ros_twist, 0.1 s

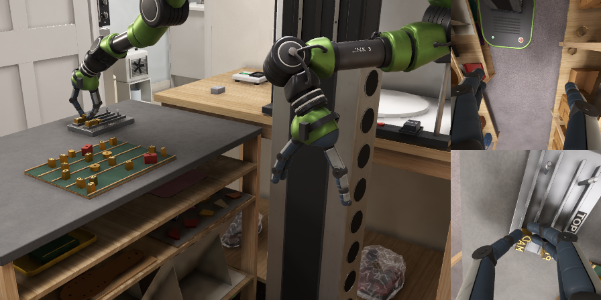R 95 -783 54, 1 -13 -99, -51 86 -11, 10, tips 0 -14 145, 12 11 145, -12 15 147. L 223 189 139, 0 0 -100, 0 100 0, 126, tips 0 75 145, 12 -74 147, -12 -74 147. Base. Camera 955 643 533, -69 -63 -36, -68 74 0

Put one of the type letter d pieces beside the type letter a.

right_twist: {linear: {x: 0.008, y: -0.016, z: -0.012}, angular: {x: 0.48, y: 0.06, z: 0.00}}
right_gripper: {position: 0.000}
right_thumb: {thumb_x: 0.000, thumb_y: 0.000, thumb_z: 0.000}
right_index: {index_x: 0.000, index_y: 0.000, index_z: 0.000}
right_middle: {middle_x: 0.000, middle_y: 0.000, middle_z: 0.000}
left_twist: {linear: {x: 0.000, y: 0.000, z: 0.000}, angular: {x: 0.00, y: 0.00, z: 0.00}}
left_gripper: {position: 0.126}
left_thumb: {thumb_x: 0.000, thumb_y: 0.000, thumb_z: 0.000}
left_index: {index_x: 0.000, index_y: 0.000, index_z: 0.000}
left_middle: {middle_x: 0.000, middle_y: 0.000, middle_z: 0.000}
cmd_vel: {linear: {x: 0.000, y: 0.000}, angular: {z: 0.00}}
